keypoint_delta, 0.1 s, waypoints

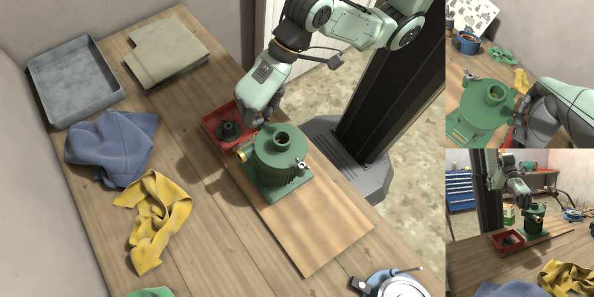R 44 581 388, 0 100 0, -80 0 -60, 0, tips 22 42 128, 25 63 129, 8 52 82, -14 50 73. Camera 756, -7 88 47, 100 8 0

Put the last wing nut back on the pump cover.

R500499500511500508489500492t501484515i496521516m500500503r500499503
